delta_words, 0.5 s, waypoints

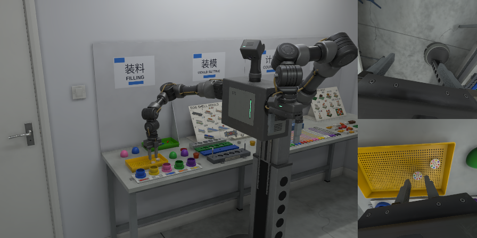R -168 808 1901, 0 100 0, 79 0 61, 35. L 366 373 1074, 0 100 0, -46 0 89, 110. Base. Camera 1660, 0 28 96, 100 0 0

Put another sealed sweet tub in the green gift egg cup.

R down 29 away 2 tipaway 0 L right 0 B500500500
